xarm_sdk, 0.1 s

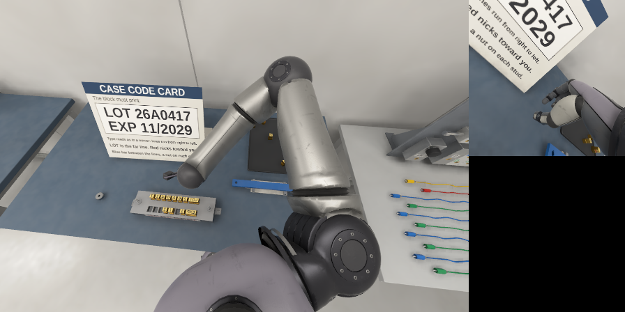R 413 -57 82, 6 -3 -100, 82 -57 6, 10, tips 12 23 105, 12 56 105, 5 36 62, -9 34 56. Base. Head -25 59. Camera 112 -29 641, 46 -21 -86, -42 -91 0
arm.set_servo_cartesian([412.6, -56.5, 82.4, 176.3, -0.3, 55.0])
arm.set_gripper_position(109)
arm.move_thumb(12.2, 23.4, 104.9)
arm.move_index(12.3, 56.3, 105.3)
arm.move_middle(5.1, 36.4, 61.8)
arm.move_ring(-8.7, 33.8, 55.7)
base.move(0.0, 0.0, 0.0)
head.move(-24.6, 59.4)

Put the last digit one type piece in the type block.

arm.set_servo_cartesian([421.0, -122.1, 86.2, 176.8, -0.2, 51.8])
arm.set_gripper_position(113)
arm.move_thumb(12.4, 23.8, 104.9)
arm.move_index(12.0, 56.1, 105.3)
arm.move_middle(5.1, 36.6, 61.8)
arm.move_ring(-7.9, 33.8, 55.4)
base.move(0.1, 0.0, 0.0)
